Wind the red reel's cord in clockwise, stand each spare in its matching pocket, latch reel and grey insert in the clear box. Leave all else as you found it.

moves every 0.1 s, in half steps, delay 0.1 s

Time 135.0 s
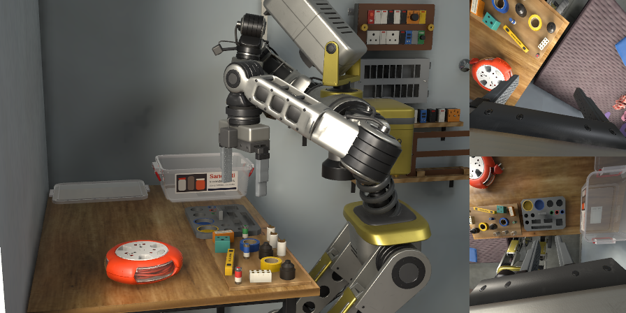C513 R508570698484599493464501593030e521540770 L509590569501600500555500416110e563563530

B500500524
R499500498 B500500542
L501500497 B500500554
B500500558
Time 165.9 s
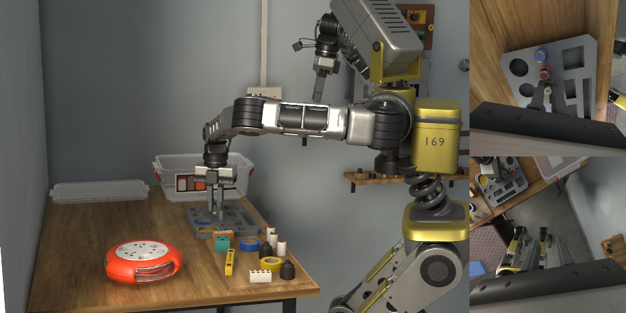C513 R564570734483599500503501600030e604540795 L492642698500600500597500477014e514564633

L500500500
L500482500
L500456500
L509444476500502500500
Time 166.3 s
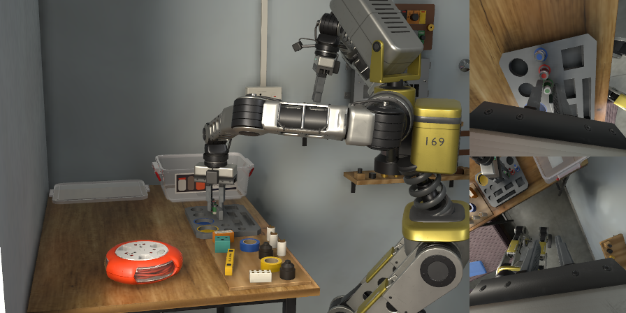C513 R564570734483599500503501600030e604540795 L492642698500600500597500477021e514564633

L524448436500504500505
L536466405500504500500
L543484391500504500500e510468388
L546498384499504498500e519480386
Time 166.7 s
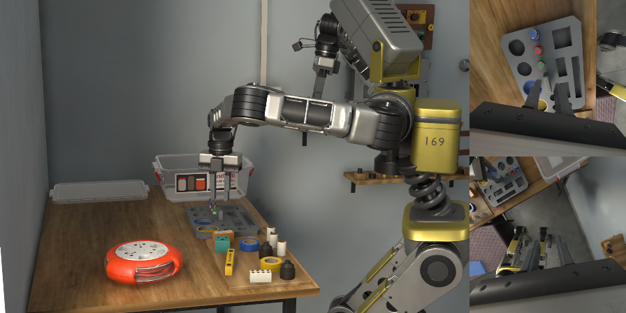C513 R564570734483599500503501600030e604540795 L496631686499600500597501475026e514556619

L545500383499504498505e527488386
L545502383499504498500e537494384
L545502383499504498500
L545502383499506498500
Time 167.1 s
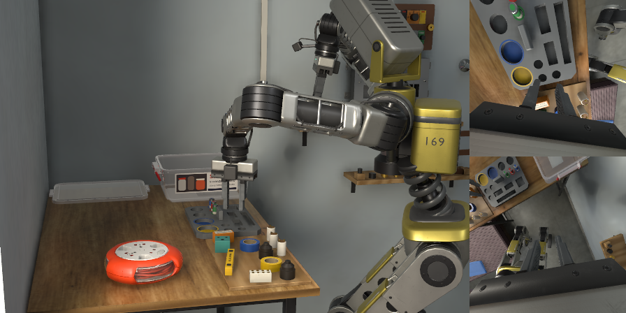C513 R564570734483599500503501600030e604540795 L506631662499600500596501472031e520553595

L545502383497506499505
L545502383497504499500
L546502384499504498500
L545502383500504500500
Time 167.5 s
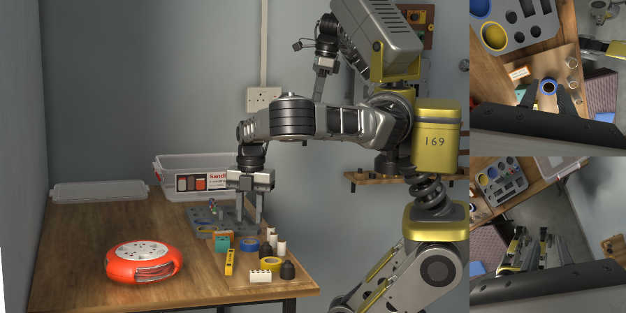C513 R564570734483599500503501600030e604540795 L516631637500600500595500469036e535557570

L545502383498504501505
L545502383497504499500
L545502383497506499500
L543504391
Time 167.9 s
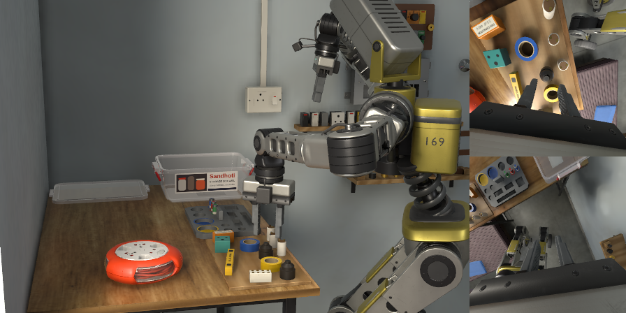C513 R564570734483599500503501600030e604540795 L525631613499600501594501466041e563569551

L537506406499504498500
L526512427
L518518448497502499503
L511516471
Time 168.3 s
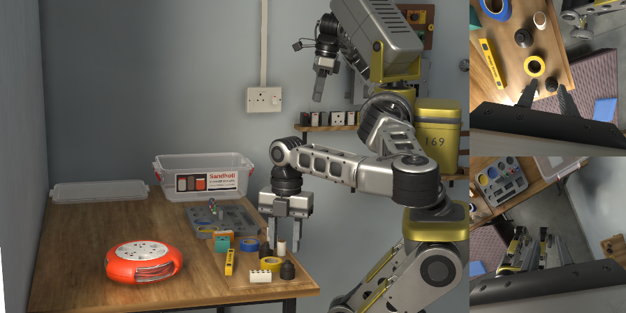C513 R564570734483599500503501600030e604540795 L533632594500600501593501463041e589580548

L504508489
hold
hold
hold
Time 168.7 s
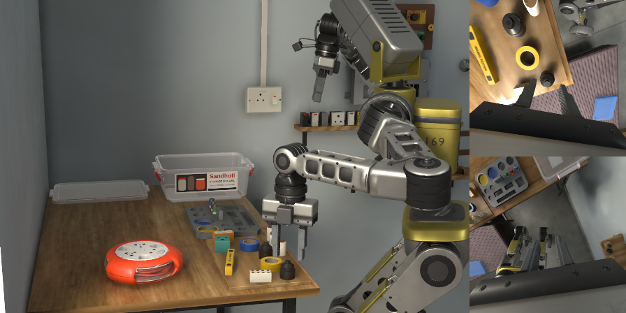C513 R564570734483599500503501600030e604540795 L534634590500600500593500463044e593581548

L500518500499500498500
L498534501
L498538501
L500532500e498504501
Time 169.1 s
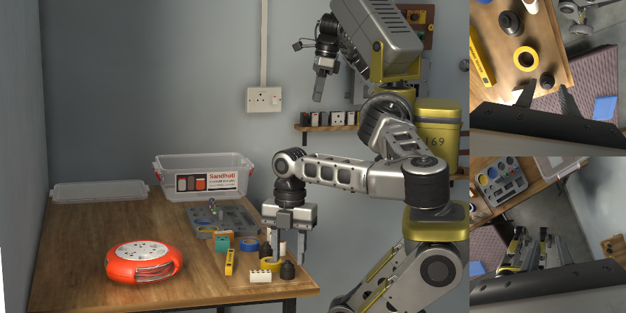C513 R564570734483599500503501600030e604540795 L534638590501600500593499463044e592580548

L500520500
hold
L500502500
L500500500500500500487
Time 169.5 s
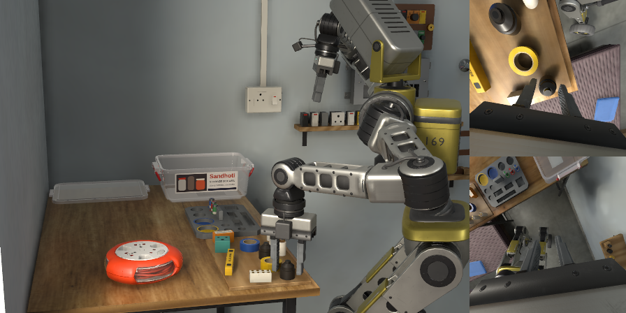C513 R564570734483599500503501600030e604540795 L534642590501600500593499463044e592580548

L500500500
hold
hold
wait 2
L499472503
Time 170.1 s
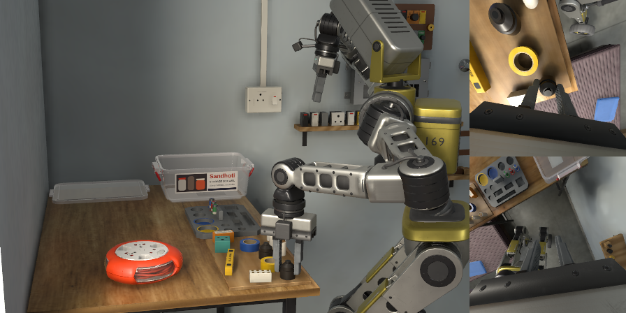C513 R564570734483599500503501600030e604540795 L534643590501600500593499463033e592580548

L495446509
L479444545500504500500
L460458582500508500500
L448478607500510500500
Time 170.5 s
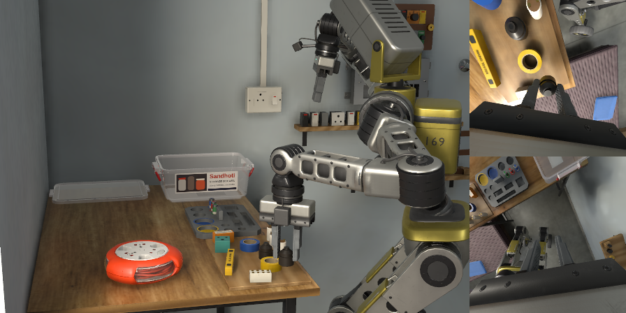C513 R564570734483599500503501600030e604540795 L532634594500600500592500462033e587579548

L447492614500510500500
L445500615500510500500
L445502615502510499500e355436581
L444502618503510501500e370444596
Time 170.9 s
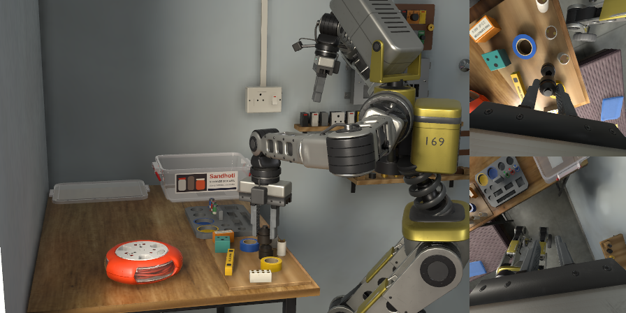C513 R564570734483599500503500600030e604540795 L521631617501600499589499455033e554566555

L443502616501510502500
L444502618503512501500
L444502618503512501500
L444502618503510501500
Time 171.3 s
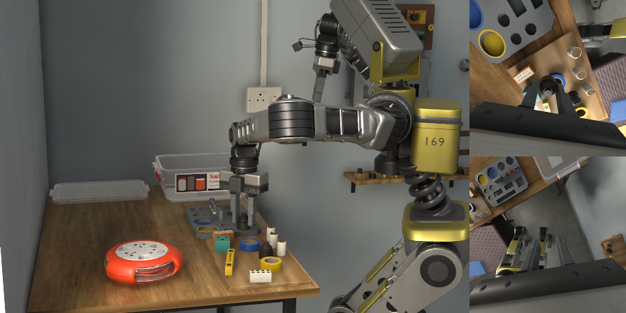C513 R564570734483599500503500600030e604540795 L509632642501600499586499448033e530556576

L443500616500510500500e444494618
L441500617500510500500e455500619
L441502617503512501500e466510619
L442502614503512501500
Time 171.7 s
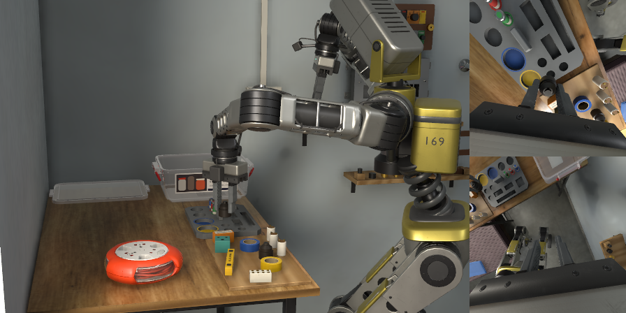C513 R564570734483599500503500600030e604540795 L499632663501600498582498443033e517555602

L442502614501510502500
L443504612501510502500
L446506604501510502500
L455510584501508502500
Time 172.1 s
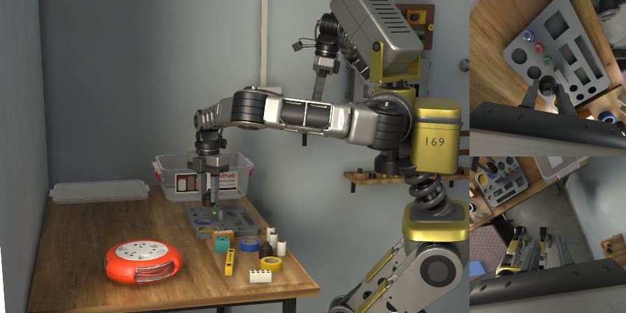C513 R564570734483599500503500600030e604540795 L488632688501600499577499436033e514560628

L465518562501506502500
L477532537
L487540515
L494530501
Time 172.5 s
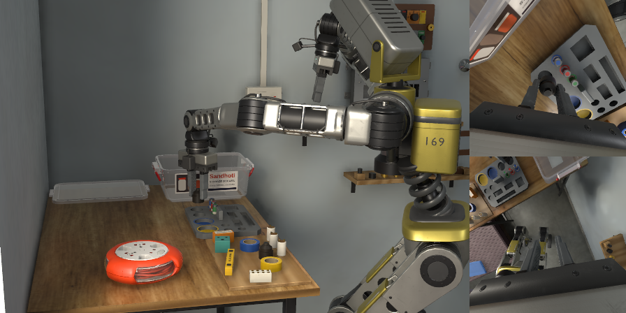C513 R564570734483599500503500600030e604540795 L479636706501600499574499432033e518567647

hold
hold
hold
hold
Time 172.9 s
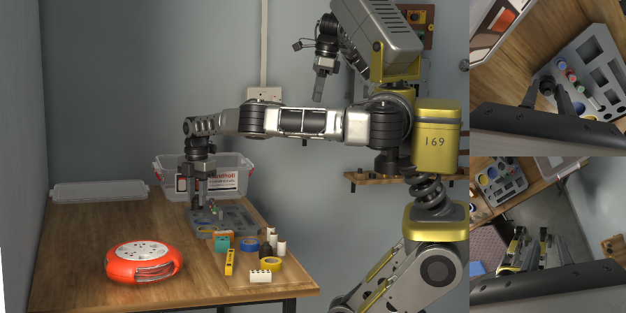C513 R564570734483599500503501600030e604540795 L479640706500600499574499432033e518570648

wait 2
L497502499
L496504500
L498506501
L500506500
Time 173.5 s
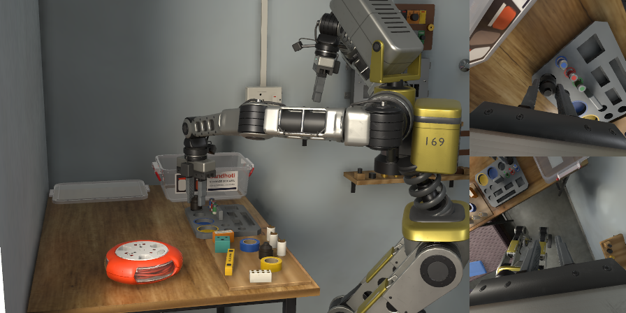C513 R564570734483599500503501600030e604540795 L478640706500600499574499432033e518570648

L500508500
L500510500
L500512500
L500512500
